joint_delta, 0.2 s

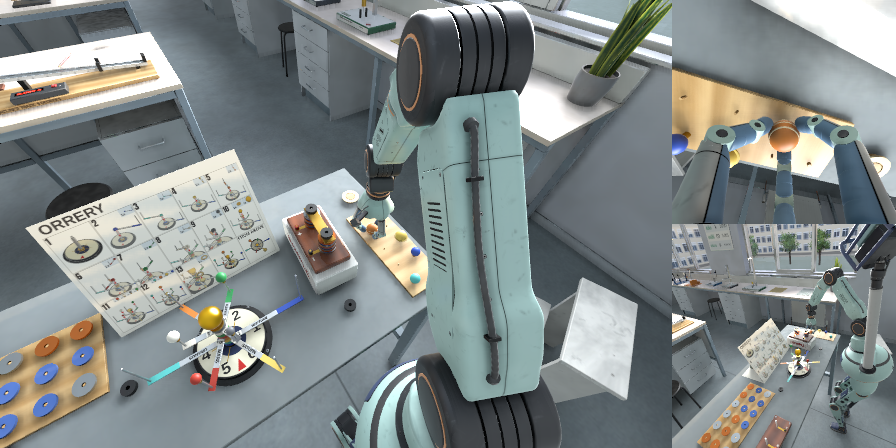R joints 25 31 112 5 30 -17, 401 -199 886, 0 -1 -100, 97 -22 0, 30, tips 0 -23 147, 20 11 147, -20 12 147. Torso joints 294. Base. Camera 34 168 1540, 52 -35 -78, -55 -84 0

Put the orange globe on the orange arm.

R500499500500501500485t500503498i495497497m505497497
